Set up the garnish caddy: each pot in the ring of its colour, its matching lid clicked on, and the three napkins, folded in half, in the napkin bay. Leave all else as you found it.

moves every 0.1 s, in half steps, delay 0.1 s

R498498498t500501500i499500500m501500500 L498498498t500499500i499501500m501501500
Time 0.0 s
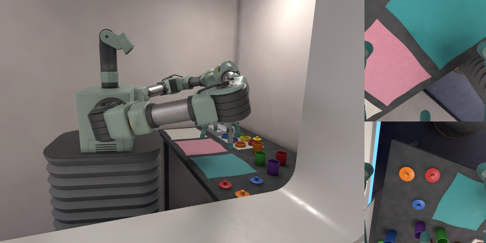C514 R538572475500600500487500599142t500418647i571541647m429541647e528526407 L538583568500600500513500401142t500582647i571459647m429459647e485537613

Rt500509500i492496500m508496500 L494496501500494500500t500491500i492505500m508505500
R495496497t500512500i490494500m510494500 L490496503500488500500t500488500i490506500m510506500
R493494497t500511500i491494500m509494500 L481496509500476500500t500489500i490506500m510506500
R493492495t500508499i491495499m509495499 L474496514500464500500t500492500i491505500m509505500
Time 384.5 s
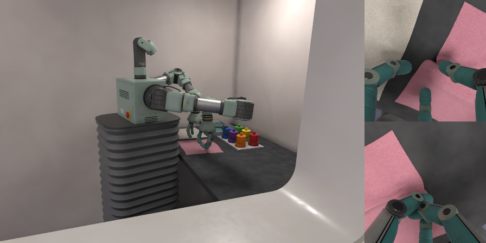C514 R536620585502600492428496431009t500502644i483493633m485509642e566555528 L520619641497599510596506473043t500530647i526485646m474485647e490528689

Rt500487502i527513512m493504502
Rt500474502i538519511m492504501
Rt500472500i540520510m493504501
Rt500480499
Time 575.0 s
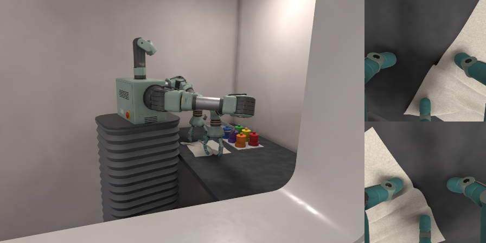C514 R547625577503599490437494423067t500458647i536521646m464521647e565549518 L522622635495599510598507482088t500552647i545474647m455474647e493541688

Rt500496500
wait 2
Rm500501500 L498500500
Rt500497501 L496506501
L496510501
L496514501500500498500
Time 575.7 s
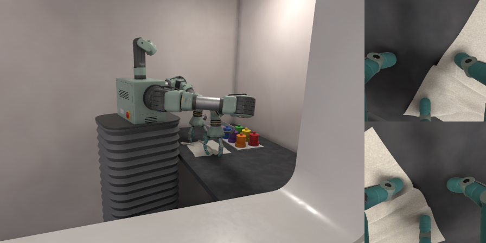C514 R547625577502599490437493423067t500458646i536521646m464521646e565549518 L522623635495599510598507482088t500552647i545474647m455474647e493542688

L498516500
L498516500
L498514502
Rm499501500 L498512502
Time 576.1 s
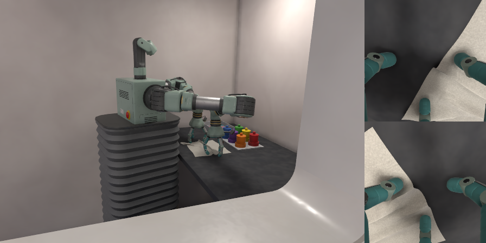C514 R547625577503599490437494423067t500458646i536521646m464521646e565549518 L522625635496599509598505482087t500551647i545474647m455473646e493543688

L498506500t500501500
L498504500
R498504500t500498501m500500501 Lm499502501
R498504500m500499500 L498502500
R498502500 Lt500502500
hold
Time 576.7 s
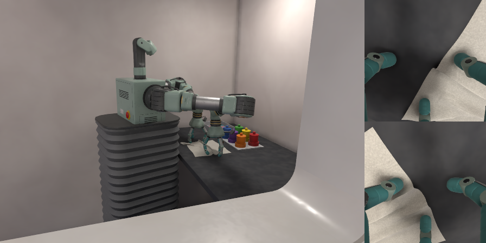C514 R547625577503599490437494423067t500458647i536521646m464522647e565549518 L522625635496600509598506482088t500551646i545474647m455473647e493544688

Lm499502500
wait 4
R498502500498500500500t500497500 Lt500502501
Lm498502501
R498502500500500498500
hold
R498502500 Lm498502500
Lt500502500
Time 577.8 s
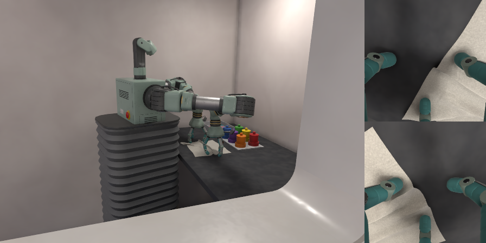C514 R547625577503599490437494423068t500458646i536521646m464521646e565549518 L522625635496600509598505482088t500552647i545474647m455474647e493543688

R498504500t500498501m500500501 L498502500
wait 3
R498502500t500505500i496498500m504497500 L500502500t500496500i496502500m504503500
R498502502 L500502498
R497504505 L501502496t500495500m504502500
R497504505t500506499i496498500m504497500 Lt500495500i496503500m504503500
